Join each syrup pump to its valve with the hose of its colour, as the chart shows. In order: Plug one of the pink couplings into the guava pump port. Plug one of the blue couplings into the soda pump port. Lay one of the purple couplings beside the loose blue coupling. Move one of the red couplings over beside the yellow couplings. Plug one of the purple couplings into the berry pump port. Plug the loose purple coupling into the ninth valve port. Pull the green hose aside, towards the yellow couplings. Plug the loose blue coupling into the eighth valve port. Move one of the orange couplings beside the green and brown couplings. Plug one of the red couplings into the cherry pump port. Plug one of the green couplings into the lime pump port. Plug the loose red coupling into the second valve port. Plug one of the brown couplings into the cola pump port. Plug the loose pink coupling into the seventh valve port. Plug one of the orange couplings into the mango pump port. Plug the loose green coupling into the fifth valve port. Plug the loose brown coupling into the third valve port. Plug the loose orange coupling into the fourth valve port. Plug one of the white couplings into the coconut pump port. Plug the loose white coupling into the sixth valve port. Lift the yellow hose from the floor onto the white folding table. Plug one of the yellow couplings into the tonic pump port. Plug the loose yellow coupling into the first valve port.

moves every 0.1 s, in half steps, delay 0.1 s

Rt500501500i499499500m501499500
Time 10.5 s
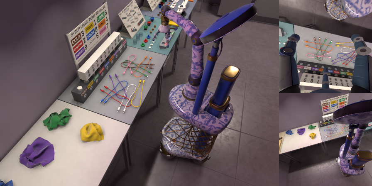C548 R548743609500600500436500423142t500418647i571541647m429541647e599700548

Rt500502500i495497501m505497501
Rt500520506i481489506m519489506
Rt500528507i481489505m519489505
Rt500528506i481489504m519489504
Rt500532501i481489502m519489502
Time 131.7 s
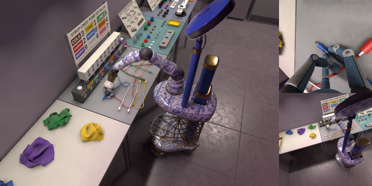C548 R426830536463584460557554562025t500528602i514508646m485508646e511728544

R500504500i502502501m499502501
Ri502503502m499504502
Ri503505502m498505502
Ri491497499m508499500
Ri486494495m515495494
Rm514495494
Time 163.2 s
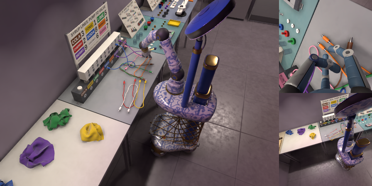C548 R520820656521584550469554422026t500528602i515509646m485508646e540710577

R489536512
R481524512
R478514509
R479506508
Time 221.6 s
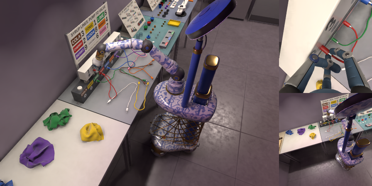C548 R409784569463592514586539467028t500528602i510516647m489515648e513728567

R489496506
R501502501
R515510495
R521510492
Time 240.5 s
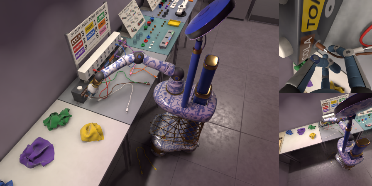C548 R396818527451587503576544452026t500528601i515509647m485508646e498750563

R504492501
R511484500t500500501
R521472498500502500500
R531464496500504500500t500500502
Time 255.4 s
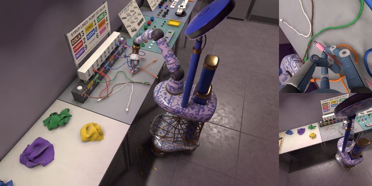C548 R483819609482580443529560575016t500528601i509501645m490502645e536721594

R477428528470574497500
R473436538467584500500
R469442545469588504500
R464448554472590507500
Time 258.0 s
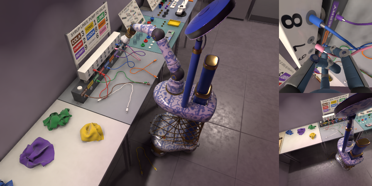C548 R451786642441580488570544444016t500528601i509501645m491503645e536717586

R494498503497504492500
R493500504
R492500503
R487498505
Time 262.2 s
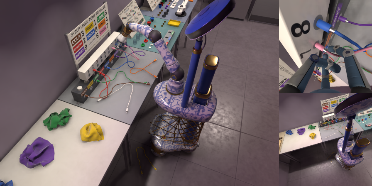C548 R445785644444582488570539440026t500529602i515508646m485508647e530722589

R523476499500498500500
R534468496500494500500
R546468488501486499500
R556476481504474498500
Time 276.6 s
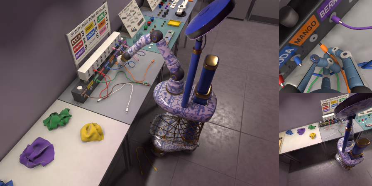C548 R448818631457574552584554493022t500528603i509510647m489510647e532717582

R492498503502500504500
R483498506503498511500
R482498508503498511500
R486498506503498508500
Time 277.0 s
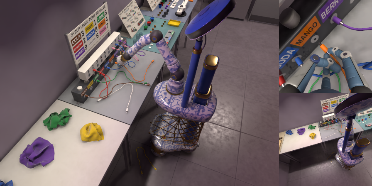C548 R446818632455572553582557494022t500529602i509510647m489510647e531717582

R487496505
R487498505
R487500505
R487500505
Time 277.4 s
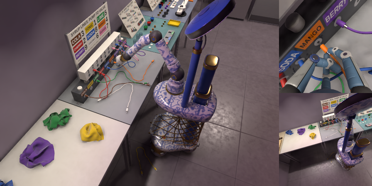C548 R443817633452569554580560495022t500529603i509510647m489510647e530718583

R485496505
R483496506
R480494506
R476494508
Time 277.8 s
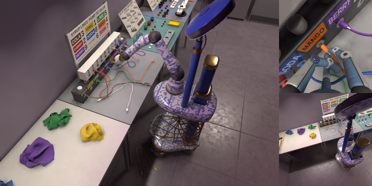C548 R440817634452569554580559495024t500529602i508512648m489512647e529720583

R475496507
R471494508i491493496m509494496
R472496509i492490495m509491495
R472496509i491490496m509491496
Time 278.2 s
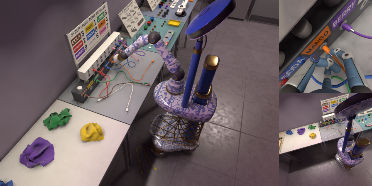C548 R437816635453570554581559495031t500529602i508518648m489518647e527721584

R478494506
R479494508502498504500
R482494508
R482494508
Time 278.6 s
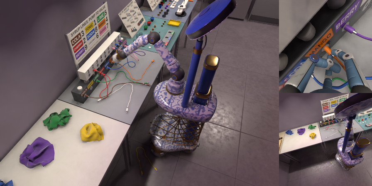C548 R436815635453570554581559495036t500529602i508523648m489523648e527722584

R483494506
hold
R497502503
R510510498
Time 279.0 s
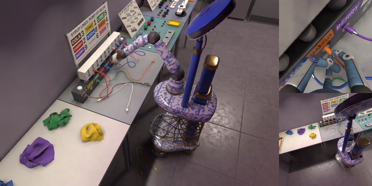C548 R435815635453570553581559494038t500529602i507524648m488524648e527721584

R517512497
R515508495i491493496m509494496
R511504497i490498496m507500497
Rm505502498
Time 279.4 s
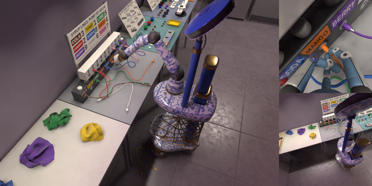C548 R438817634451569554580560495023t500529602i508512648m490512647e528720583

hold
hold
Ri506503500m497502500
Rt500500498i509505500m496502500
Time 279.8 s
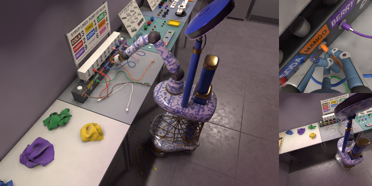C548 R439817634451569554580560496022t500528603i506512647m490512647e528720583

Ri509504500m495503500
Ri505503500m498501500
Ri501497500m499498500
Rt500500501i500495500m500496500
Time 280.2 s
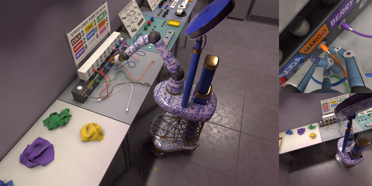C548 R439817634451569554580560496031t500529601i514516647m486514647e528720583

Ri500494500m500496500
Rt500500502m500497500
Rt500500501i501498499
hold
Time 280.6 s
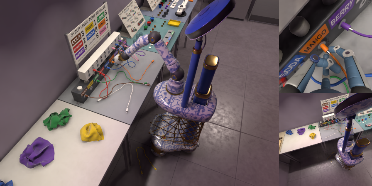C548 R439817634451569554580560496026t500529602i515509646m486509647e528720583

Ri501499500
Rm499499500
R500498500
R503494497
R507486493
R514476485500502500500
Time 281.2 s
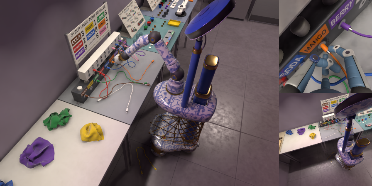C548 R439816634451569554580560496027t500529602i515509647m485509647e528720583

R523464481500504500500
R534450472497514500500
R543440466496526499500
R550438461493542496500
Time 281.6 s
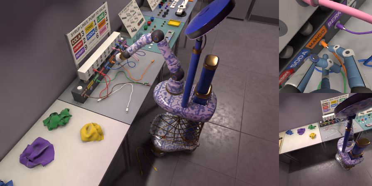C548 R445808629455569556579560490027t500529602i515509647m485508647e534714578

R554444457490556496500
R554464454486570498500
R551486454484582499500
R551512454483590501500e459522503
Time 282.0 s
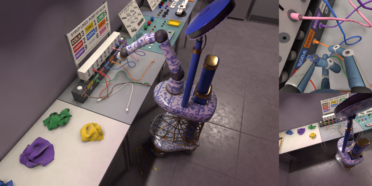C548 R457798620481574564567558453027t500529602i515509647m485508647e539709570

R552530453483590503500
R555542453483590506500
R555544453485590508500
R556536454486590509500
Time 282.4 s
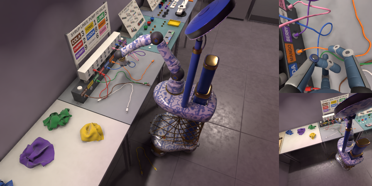C548 R469805610516582555522551417027t500529602i515509647m485508647e531713571

R559526454489590512500
R561520453491590513500
R560514450492590514500
R560510450493590516500
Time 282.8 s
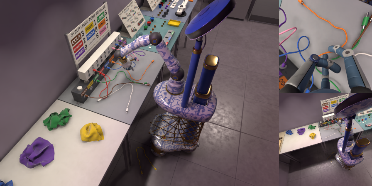C548 R482810599536588531463544418027t500529602i515509647m485508647e529715571

R560508450498590517500
R559508448501588517500
R560508447502588515500
R559510446505586515500
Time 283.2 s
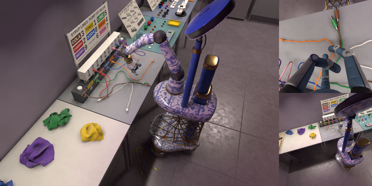C548 R494812588536593508417536458027t500529602i515509647m485508647e537710569

R556512448506580514500
R549518453507570510500
R541524462507558507500
R532530472506542505500
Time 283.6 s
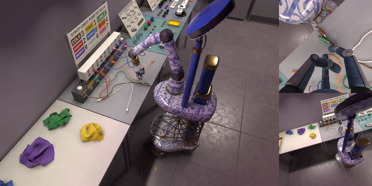C548 R505816577528596496405529509027t500529602i515509647m485508647e547704564

R523532481502526504500
R515530490500514503500
R508528497
R504522498
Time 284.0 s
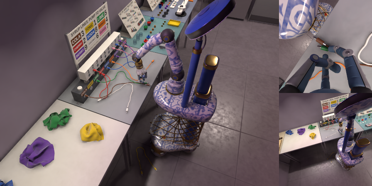C548 R509823573525597493407526526027t500529602i515509647m485508647e549704563

R503514500
hold
R500502500
hold
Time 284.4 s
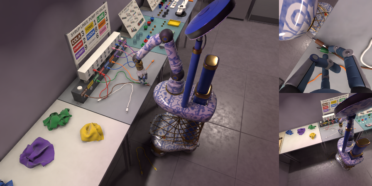C548 R510825573525597493407526526027t500529602i515509647m485508647e548704564

hold
R507498498
R515500495
R528500493
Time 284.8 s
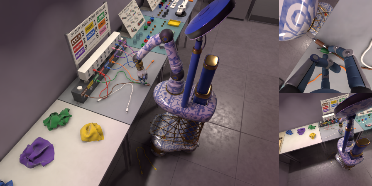C548 R511825573524597493407526526027t500529602i515509647m485508647e548704563

R538502489
R543502489501500499500
R542504487
R535506489
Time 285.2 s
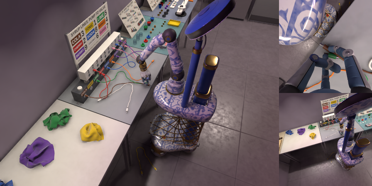C548 R518825571525597493407526526027t500529602i515509647m485508647e552702561

R527508492
R514514497
R507518498
R503518500
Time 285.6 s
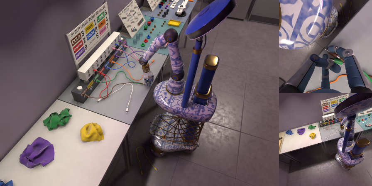C548 R523829569525597493407526526027t500529602i515509647m485508647e554702561

R500516500
R500514500
R500510500
Ri500501500
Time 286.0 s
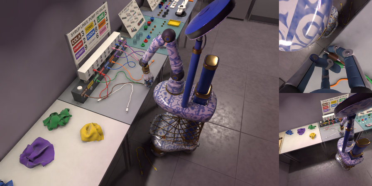C548 R523831569525597493407526526026t500529602i515508646m485508646e551703562

R500504500m501501501
Ri501503501m500502501
Ri501505501m500503501
Ri499504502m501503502
Ri487496497m512496497
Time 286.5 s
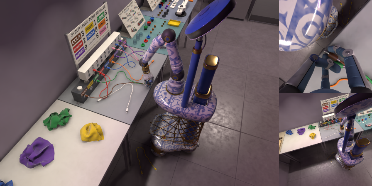C548 R523831569525597493407526526025t500529602i515507646m485508646e551703562

Ri488496497
Ri490497497m510497497
Ri495501499m505500499
Rm505501499
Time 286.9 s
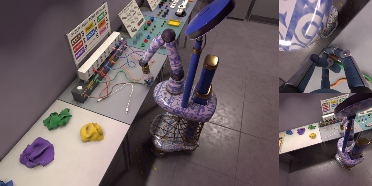C548 R523831569525597493407526526018t500529602i510505646m490505646e551703562

Ri496502499
hold
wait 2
R501498501
R501492501
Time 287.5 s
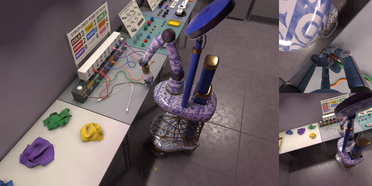C548 R523831569525597493407526526018t500529602i510506646m490505646e551703562

R500482503500498500500
R499470507500496500500m507498497
R500464508500494500500m509497497
R499460510499492499500
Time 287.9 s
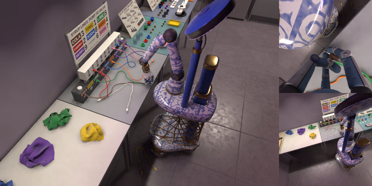C548 R523828570525597494407526525019t500529602i510507647m490507647e554702561

R499460510499488499500m509497497
R499464516500482500500t500499498i494499497
R498472523500466500500i493499497m509497497
R500482530501452499500
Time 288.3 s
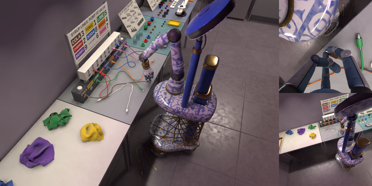C548 R523820572525597496405526516018t500528602i512507647m492505647e561700558

R497490541501444499500
R496496551500442500500
R496502557500450500500
R496508557501460499500
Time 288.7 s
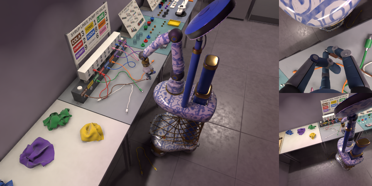C548 R523817581525597505405526480017t500528600i512507647m493505648e562700558

R498516550501474499500
R497524541500484500500
R498532528
R498536517501498501500
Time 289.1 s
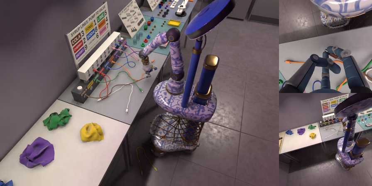C548 R522820592524596510412526460017t500527601i512507647m493505648e558701561

R499536510
R500530508
R500522506
R500514506
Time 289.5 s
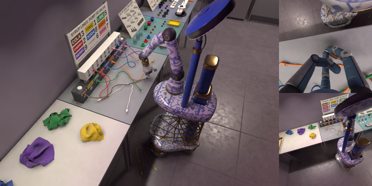C548 R522828595524597511412526459017t500528600i512506647m493505648e552703566

R500506503
hold
hold
hold
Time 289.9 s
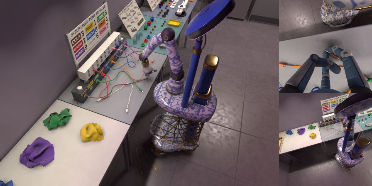C548 R522829595524597511412526459017t500528600i512506647m493505648e551704567

Rt500501502i504502500m498502500
Rt500500499i507504500m492505500
R500500500i508505500
Ri505503500m492504500
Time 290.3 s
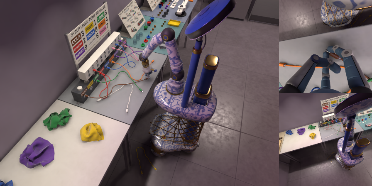C548 R522829595524597511412526459021t500528601i515508647m491506648e551704567

Ri499500500m496501500
Rt500500501i497498500m499500500
Ri496498500m501499499
Rt500501502
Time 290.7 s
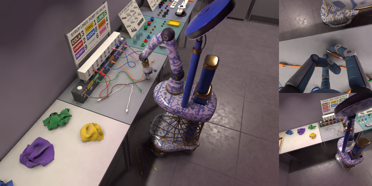C548 R522829595524597511412526459028t500528600i518510647m484509648e551704567

Rt500501502
hold
hold
R500492500
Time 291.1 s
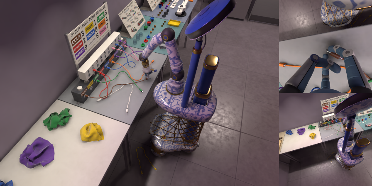C548 R522829595524597511412526459026t500529602i515508647m485509647e551704567

R500482500
R500470500
R500460500
R500452500
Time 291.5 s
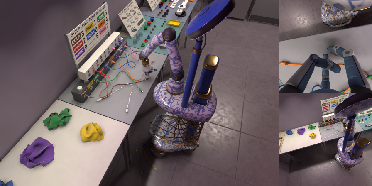C548 R522825595524597511412526459026t500529602i515508647m485509647e555702564

R500454500
R500464500
R499476501
hold
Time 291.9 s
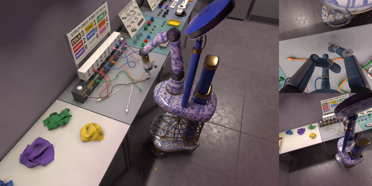C548 R522817595523597511412526459026t500529602i515508647m485509647e560701561

hold
hold
hold
R500492497501502499500
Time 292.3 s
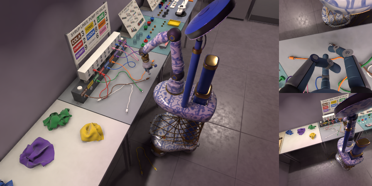C548 R522816595524597511412526459026t500529602i515508647m485509647e561701561

R496488493501508499500
R487486485501518496500
R476488475503532491500
R465488462504548487500
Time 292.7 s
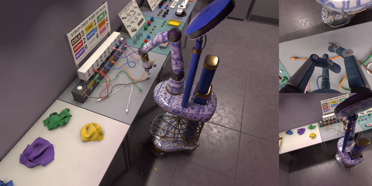C548 R521814594526596510410528465026t500529602i515508647m485509647e560701560

R456490451504562484500
R446498441501574482500
R440506436498584479500
R437512436494586478500
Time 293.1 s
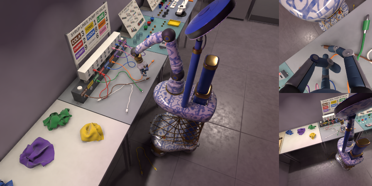C548 R512812583538592498408538505026t500529602i515508647m485509647e549704564

R440514438491584481500
R448520444490576485500
R460526452488564489500
R473534464490546493500
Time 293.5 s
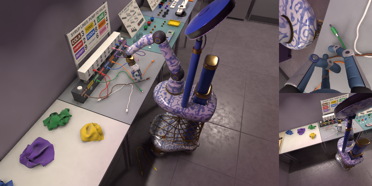C548 R500814570542585470432552552026t500529602i515508647m485509647e535711569

R482536475493532496500
R492534485496518499500
R500530492499508501500
R503524497
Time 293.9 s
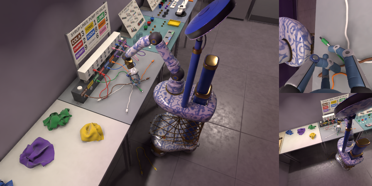C548 R495821563537582455449558564026t500529602i515508647m485509647e529715572

R503516497
hold
hold
hold
